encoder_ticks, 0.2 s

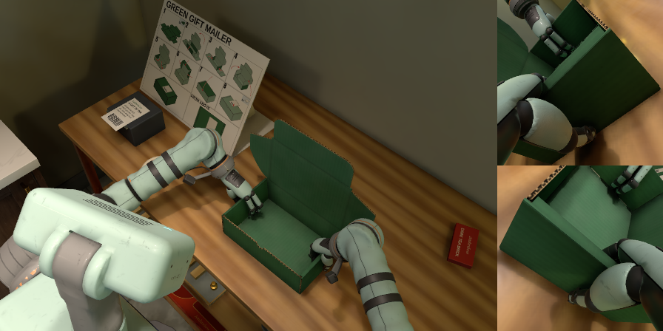R joints 62 34 -50 85 97 -85 -1, 521 -60 836, -3 -17 -98, 22 96 -18, 4, tips 10 40 103, 18 54 104, 3 58 103. L joints 40 34 -12 83 111 -101 -30, 524 187 839, 2 -16 -99, -14 98 -16, 12, tips 12 -36 103, 18 -59 104, 4 -62 104. Torso joints 224. Base. Camera -9 -312 1865, 48 44 -76, 66 -75 -1
2752,2436,1485,3010,3153,1077,2034,4,10,40,103,18,54,104,3,58,103,2499,2440,1910,2988,3316,903,1712,12,12,-36,103,18,-59,104,4,-62,104,224,0,0,2048

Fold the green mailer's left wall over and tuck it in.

2755,2430,1479,2999,3152,1073,2033,0,17,65,88,17,40,99,4,52,102,2492,2425,1910,2963,3301,913,1681,0,14,-45,100,18,-58,104,4,-63,105,223,0,0,2048
